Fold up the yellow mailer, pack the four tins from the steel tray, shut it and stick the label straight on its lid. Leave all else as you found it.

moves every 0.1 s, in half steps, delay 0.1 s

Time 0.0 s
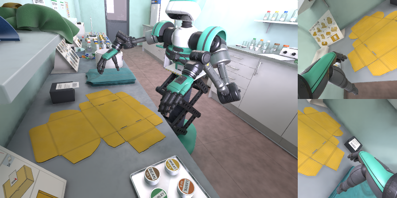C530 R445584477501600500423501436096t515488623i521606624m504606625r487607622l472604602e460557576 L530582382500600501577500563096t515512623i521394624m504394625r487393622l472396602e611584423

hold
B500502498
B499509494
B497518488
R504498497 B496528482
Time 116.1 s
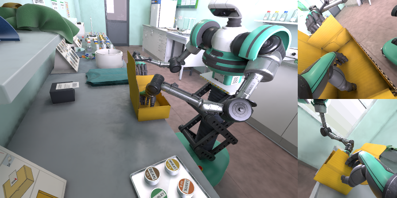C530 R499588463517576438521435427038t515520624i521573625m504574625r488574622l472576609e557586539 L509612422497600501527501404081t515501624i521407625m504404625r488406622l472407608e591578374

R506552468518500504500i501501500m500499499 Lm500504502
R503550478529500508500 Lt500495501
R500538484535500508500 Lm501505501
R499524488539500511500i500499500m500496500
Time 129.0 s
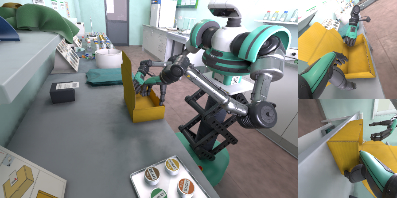C530 R481608451436572473535496406005t512539622i521559625m504559625r487560621l472559609e558583547 L513584398493600505567508426077t514499625i521406626m504406626r488406622l472407608e603573360

R471502486500498500500t502510497i500494498 L510494453504472502500
R473500487500496500500 L507496457504474502500
R477500487500496500500m500496499l500499500 L507496463504478500500
R485502492t502510497 L505498476502486500500
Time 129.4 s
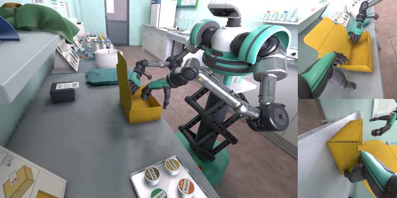C530 R475608448437572471537496407005t512539622i521559625m504559625r487560621l473560609e553582542 L515582389490599507580512441077t514499625i521406626m504406626r488406622l472407608e611573357

Rt502509497i499495498
Rt502508497m501497498
Rt502507498i500496499
hold
Rt502510497i500494498
hold
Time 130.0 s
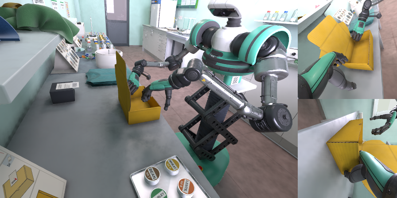C530 R474608448437572471538496408005t512539623i521559625m505559625r487560621l472560610e552582541 L516582387490599507582512444077t514499625i521406626m504406626r488406622l472407608e613573356

Rm500496499 L502500498
Rt502509497
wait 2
Rt502508497i500495498 Lt501501500
Lt501503500i500497500m500498500r500506499l500499500
Lt500507499i501493500m501494500r500526493l502515503
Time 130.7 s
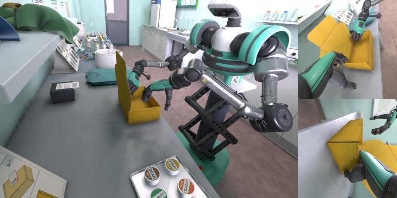C530 R474608448437572471538496408005t512539622i521559625m505559625r487560621l472560610e552582541 L516582387490599507582512444078t515500625i521406626m504406626r488406622l472407608e613573356

Lt500510499i502493500m502490500r501547472l506544493
Lt500510499i502492499m502490500r502543451l507553468
Lr502523459l503532454
Lr501505479l501508466
